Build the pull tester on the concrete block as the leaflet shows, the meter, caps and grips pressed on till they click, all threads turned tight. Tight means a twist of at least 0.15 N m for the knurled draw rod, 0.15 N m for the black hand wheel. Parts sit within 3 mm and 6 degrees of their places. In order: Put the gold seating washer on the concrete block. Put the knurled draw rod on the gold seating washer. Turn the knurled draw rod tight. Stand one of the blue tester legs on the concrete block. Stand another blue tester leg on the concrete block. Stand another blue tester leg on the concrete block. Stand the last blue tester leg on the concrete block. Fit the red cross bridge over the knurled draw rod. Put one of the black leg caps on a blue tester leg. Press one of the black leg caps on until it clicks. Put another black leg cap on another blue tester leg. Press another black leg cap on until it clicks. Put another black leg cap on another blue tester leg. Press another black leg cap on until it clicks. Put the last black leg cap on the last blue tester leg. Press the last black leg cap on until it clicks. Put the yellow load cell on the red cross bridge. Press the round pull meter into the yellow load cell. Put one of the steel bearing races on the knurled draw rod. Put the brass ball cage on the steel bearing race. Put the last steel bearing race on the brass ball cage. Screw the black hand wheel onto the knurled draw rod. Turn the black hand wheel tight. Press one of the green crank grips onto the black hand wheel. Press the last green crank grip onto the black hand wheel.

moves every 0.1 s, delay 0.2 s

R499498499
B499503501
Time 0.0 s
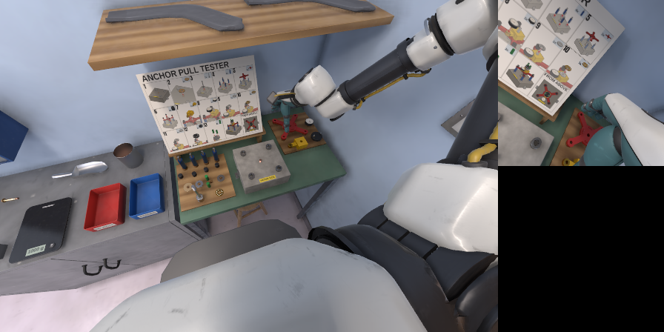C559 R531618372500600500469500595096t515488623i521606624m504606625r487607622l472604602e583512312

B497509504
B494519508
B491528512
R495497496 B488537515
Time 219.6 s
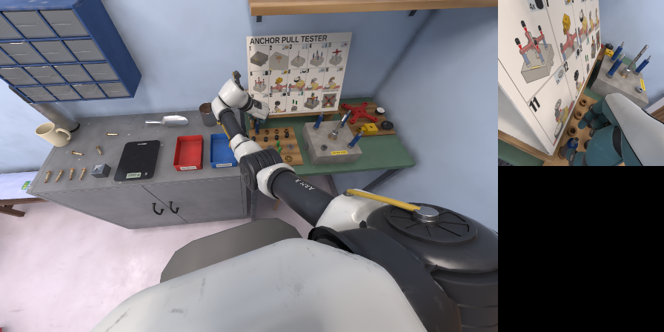C559 R513646399497597525600500510020t515523625i515571625m506544574r490540566l479539559e511601307

R500507498
R499502499
hold
hold
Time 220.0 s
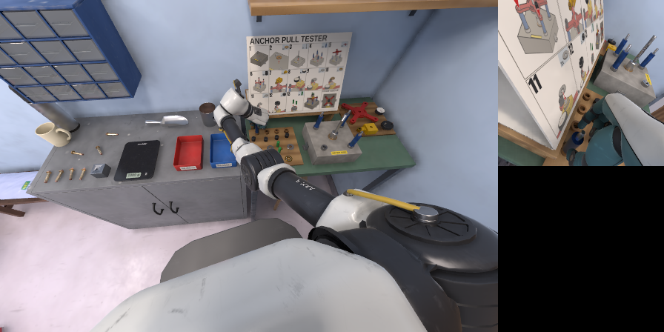C559 R513653399497597525600500510020t515523625i515571625m506544574r490540566l479539559e511602307

hold
Rt500505500i500496500
R499498498
Rt500505500i500495500
Rt500505500i500495500
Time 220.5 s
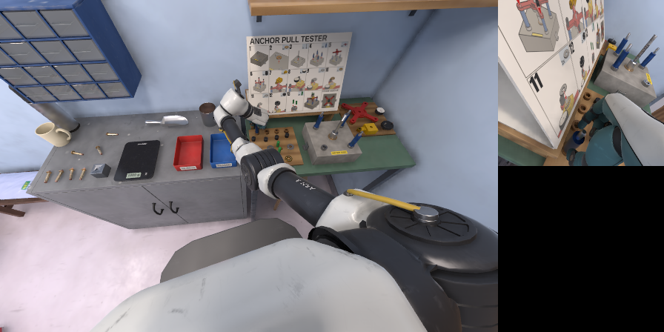C559 R513653399497597526600500510019t515524625i515570625m506544574r490540566l479539559e511602307

Rt500505500i500495500
Rt500504500i501495500
Rt500505500i501495500
Rt500503499i500497499
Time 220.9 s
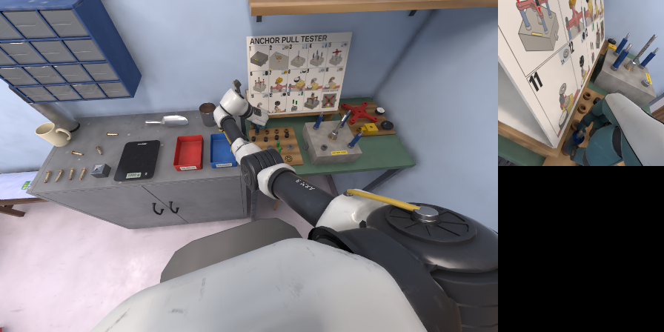C559 R513653399497597526600500510009t515530625i515564625m506544574r490540566l479539559e511602307

Rt500507498i500494498m500500497r500500498l500500498
Ri501493498r500500497
Rt501508498i501492498m500500497l501500497
Rm500500497r500500497
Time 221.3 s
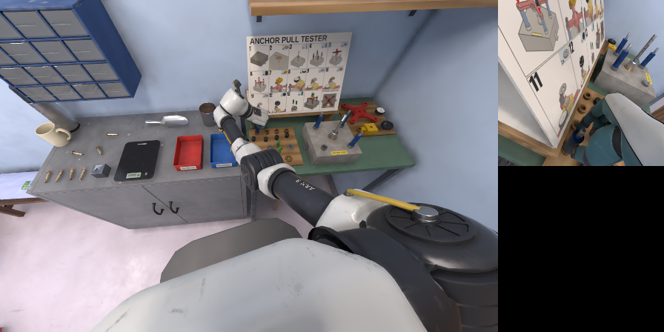C559 R513653399497597526600500510007t515531625i515563625m506544574r490540566l479539559e511602307

Rt501508498m500500497r500500497l501501498
Ri501493498m500500497l500500498
Rm500500497r500500497l500500498
hold
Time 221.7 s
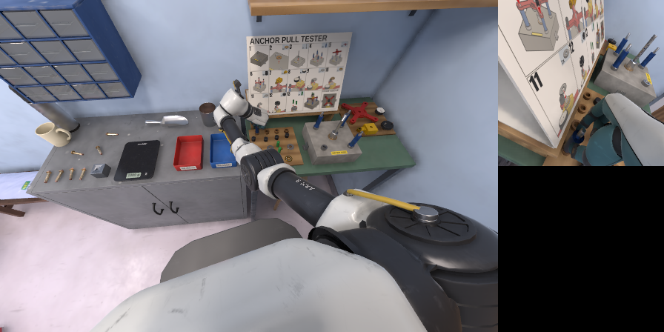C559 R513653399497597526600500510007t515532625i515562625m507544569r490540561l479540555e511602307

R500493498m500500497r500501498l500501498
R500485498
R506479497500499499500
R519478493498498499500m500500499r499501499l500501499
R535479488498497499500
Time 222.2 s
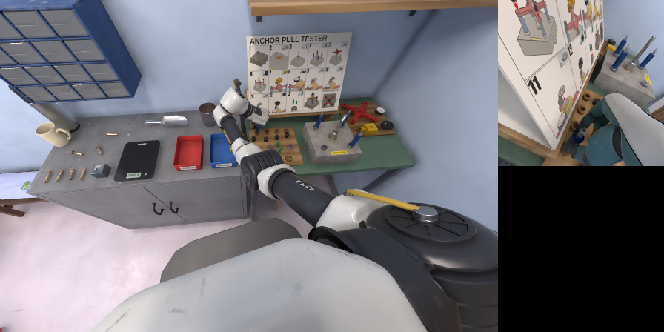C559 R513651399497597526600500510007t515532625i515562625m507544566r491541559l479540553e511602306

R546478482498496500500
R551477477499494500500
R556476472500493500500
R559476468502492500500
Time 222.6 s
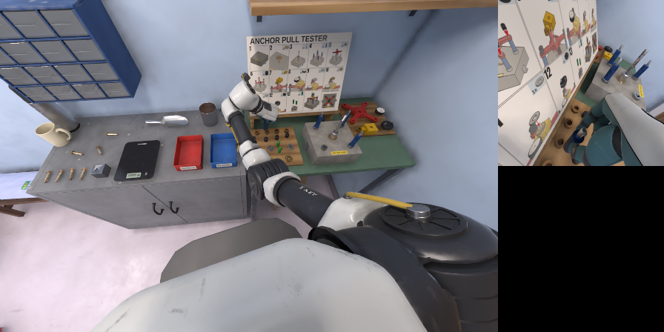C559 R525644395497597523599500513007t515532625i515562625m507544565r490542558l478541552e517609302

R562477466502491500500
R562480465502491500500
R562483466502491500500
R561487466502491500500
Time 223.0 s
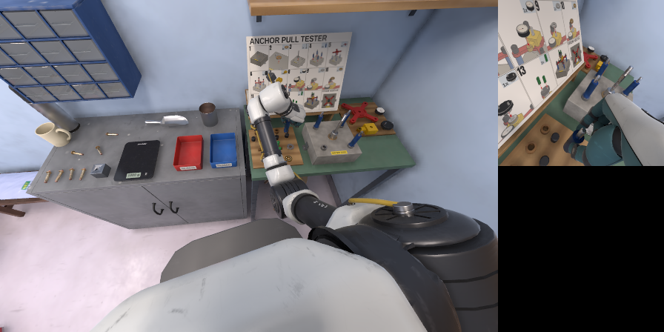C559 R547635384494597524597500524007t515532625i515562625m507544565r490542558l478541552e534621293

R554491470501491500500
R547495474500492499500
R538498479499493499500
R529503485499495500500
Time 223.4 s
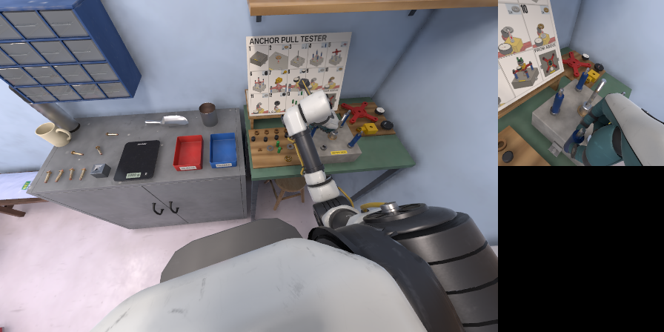C559 R571631371490596526593500536007t515532625i515562625m507544565r490542558l478541552e566624281

R519506490499497500500
R508505496
hold
hold
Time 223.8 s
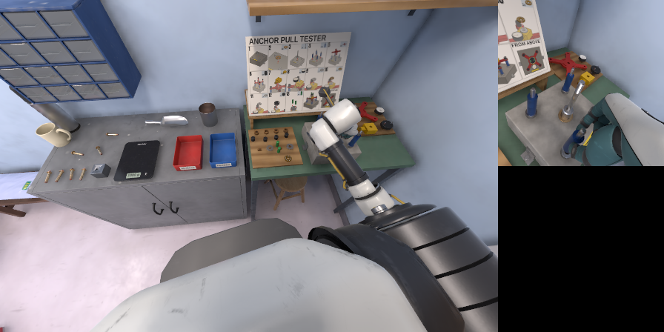C559 R583632365489597524590500543007t515532625i515562625m507544565r490542558l478541552e593614272

hold
hold
hold
hold
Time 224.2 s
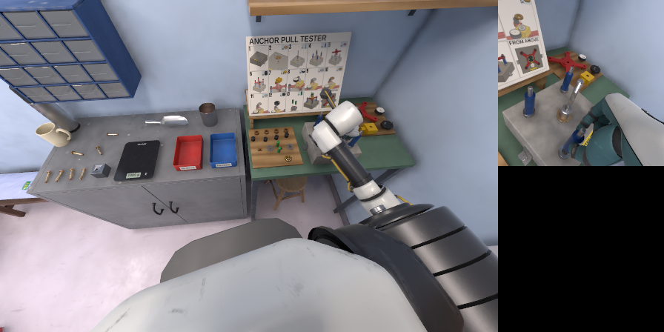C559 R584633365489597524590500543007t515532625i515562625m507544565r490542558l478541552e594613271

R498499500500499500500
hold
hold
R499498500
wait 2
R498500500
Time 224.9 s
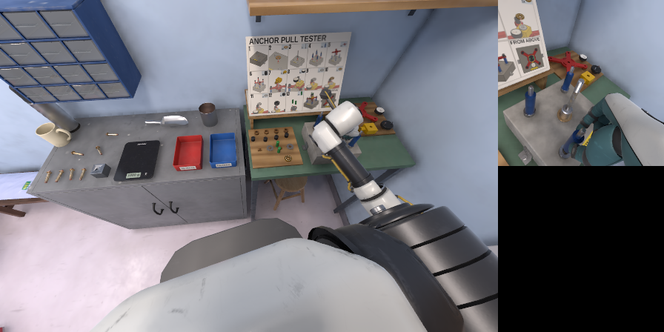C559 R583633365489597523590500544007t515532625i515562625m507544565r490542558l478541552e594613271

R498503499
R498506499
R498507499
R499508500
R499508500
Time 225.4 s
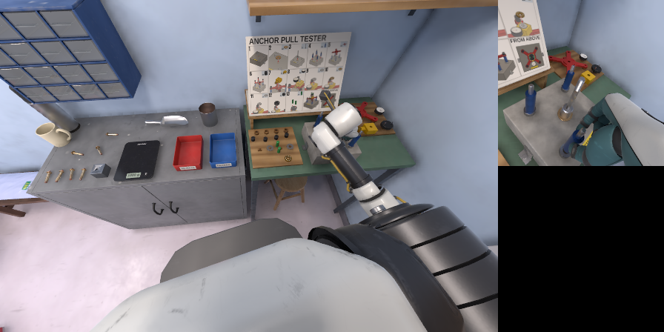C559 R583635365489597523590500544007t515532625i515562625m507544565r490542558l478541552e594614270

R499506500
hold
hold
Rt502507498i501494498r500501499
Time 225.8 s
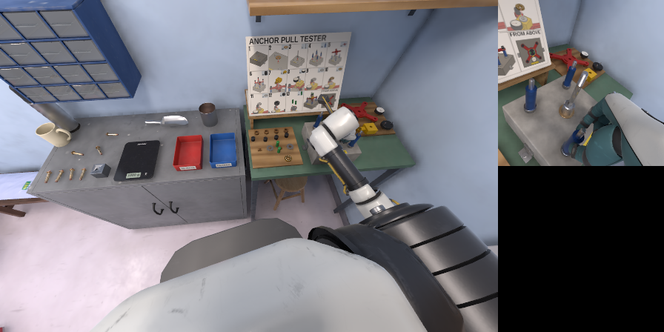C559 R583638365489597523590500544007t515532625i515562625m507544565r490542558l478541552e592615269

Rt500503499i500498499
Rt500499500i500501500r500499500
Rt500497500i500503500r500499501
Rt500495500i500504500
